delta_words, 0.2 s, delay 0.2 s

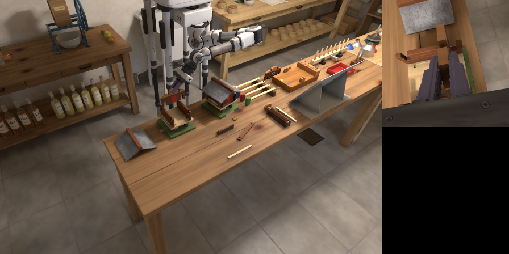R -100 827 1159, -60 71 -38, -54 0 84, 11. Base. Camera 1873, 0 69 72, 100 0 0

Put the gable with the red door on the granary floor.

R left 11 down 3 tipaway 0 close 11 B500500500
